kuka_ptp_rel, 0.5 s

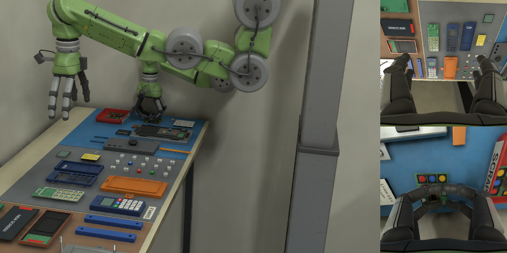R joints 16 11 4 89 133 130 121, 484 -309 866, 0 0 -100, 100 -6 0, 0, tips 18 -7 130, 18 7 130, -18 12 130, -18 -12 130. L joints 11 2 92 18 120 147 -160, 542 283 1110, 0 0 -100, 0 -100 0, 126, tips 18 74 147, 18 -74 147, -18 -74 147, -18 74 147. Torso joints 813. Base. Camera -27 1606 1616, 17 -92 -37, -98 -20 4

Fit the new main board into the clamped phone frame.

R: PTP_REL {A1 -5.14, A2 -4.34, A3 6.83, A4 5.94, A5 -11.60, A6 15.95, A7 -6.92}
R: SET_thumb({thumb_x 0.0, thumb_y 1.6, thumb_z -0.8})
R: SET_index({index_x 0.0, index_y -2.5, index_z -1.4})
R: SET_middle({middle_x 0.0, middle_y -3.2, middle_z -1.2})
R: SET_ring({ring_x 0.0, ring_y 3.0, ring_z -1.0})
L: PTP_REL {A1 0.05, A2 0.00, A3 0.01, A4 -0.01, A5 0.02, A6 0.00, A7 -0.04}
